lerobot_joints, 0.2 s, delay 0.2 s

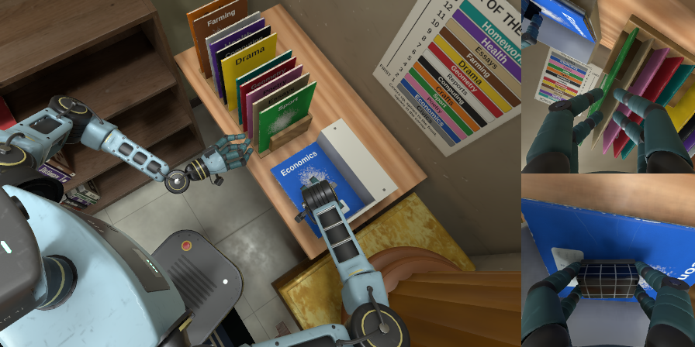R joints 80 45 -110 96 -121 56 162, 543 -203 825, 34 -4 -94, 12 99 0, 68, tips 19 -42 132, 19 42 132, -19 42 132, -19 -42 132. L joints 38 40 -94 107 -57 -63 46, 500 66 889, 96 -27 -8, 21 87 -45, 12, tips 19 15 131, 19 -14 131, -19 -15 131, -19 14 131. Torso joints 725. Base. Camera 239 -181 1724, 25 18 -95, 65 -76 3
{"right_j1.pos": 80.2, "right_j2.pos": 44.7, "right_j3.pos": -109.5, "right_j4.pos": 95.6, "right_j5.pos": -121.3, "right_j6.pos": 55.9, "right_j7.pos": 161.9, "right_grip.pos": 60, "right_thumb_x.pos": 18.5, "right_thumb_y.pos": -41.7, "right_thumb_z.pos": 131.5, "right_index_x.pos": 18.6, "right_index_y.pos": 42.0, "right_index_z.pos": 131.9, "right_middle_x.pos": -18.6, "right_middle_y.pos": 41.5, "right_middle_z.pos": 132.0, "right_ring_x.pos": -18.6, "right_ring_y.pos": -41.8, "right_ring_z.pos": 132.0, "left_j1.pos": 38.1, "left_j2.pos": 39.6, "left_j3.pos": -93.8, "left_j4.pos": 107.5, "left_j5.pos": -57.0, "left_j6.pos": -63.1, "left_j7.pos": 45.9, "left_grip.pos": 11, "left_thumb_x.pos": 18.6, "left_thumb_y.pos": 14.7, "left_thumb_z.pos": 131.1, "left_index_x.pos": 18.6, "left_index_y.pos": -13.9, "left_index_z.pos": 131.2, "left_middle_x.pos": -18.6, "left_middle_y.pos": -14.6, "left_middle_z.pos": 131.0, "left_ring_x.pos": -18.6, "left_ring_y.pos": 14.4, "left_ring_z.pos": 131.1, "t1.pos": 724.7, "forward.pos": 0.0, "left.pos": 0.0, "turn_left.pos": 0.0}

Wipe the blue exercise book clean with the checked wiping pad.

{"right_j1.pos": 81.3, "right_j2.pos": 39.1, "right_j3.pos": -106.9, "right_j4.pos": 83.8, "right_j5.pos": -115.2, "right_j6.pos": 57.5, "right_j7.pos": 159.0, "right_grip.pos": 47, "right_thumb_x.pos": 18.6, "right_thumb_y.pos": -22.9, "right_thumb_z.pos": 130.1, "right_index_x.pos": 18.6, "right_index_y.pos": 10.0, "right_index_z.pos": 126.0, "right_middle_x.pos": -18.6, "right_middle_y.pos": 10.6, "right_middle_z.pos": 126.1, "right_ring_x.pos": -18.6, "right_ring_y.pos": -9.9, "right_ring_z.pos": 126.3, "left_j1.pos": 40.6, "left_j2.pos": 44.1, "left_j3.pos": -96.5, "left_j4.pos": 106.7, "left_j5.pos": -63.4, "left_j6.pos": -63.2, "left_j7.pos": 35.0, "left_grip.pos": 11, "left_thumb_x.pos": 18.6, "left_thumb_y.pos": 14.6, "left_thumb_z.pos": 131.7, "left_index_x.pos": 18.6, "left_index_y.pos": -14.3, "left_index_z.pos": 131.3, "left_middle_x.pos": -18.6, "left_middle_y.pos": -15.0, "left_middle_z.pos": 131.1, "left_ring_x.pos": -18.6, "left_ring_y.pos": 14.2, "left_ring_z.pos": 131.2, "t1.pos": 725.6, "forward.pos": 0.1, "left.pos": -0.1, "turn_left.pos": 0.0}
